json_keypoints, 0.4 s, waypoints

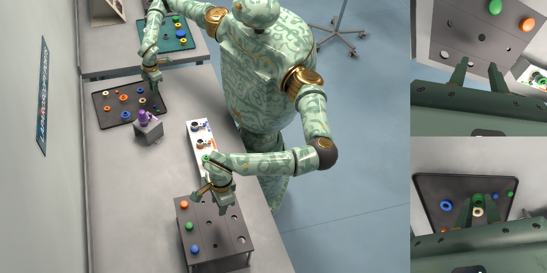R 350 -360 81, 0 0 -100, 1 100 0, 24. L 538 362 231, 0 0 -100, -23 -97 0, 40. Base. Camera 920 810 1254, -38 -52 -76, -80 59 0
{"right": {"points": [350.0, -360.7, 200.6, 350.3, -382.3, 80.5, 350.6, -338.3, 80.6]}, "left": {"points": [538.4, 361.3, 351.4, 531.2, 332.8, 231.3, 544.9, 390.9, 231.5]}, "base": [0.0, 0.0, 0.000]}

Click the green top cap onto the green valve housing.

{"right": {"points": [369.4, -224.5, 230.9, 371.2, -234.3, 110.9, 367.4, -214.6, 110.9]}, "left": {"points": [538.6, 361.4, 351.3, 531.3, 332.9, 231.2, 545.1, 391.0, 231.4]}}
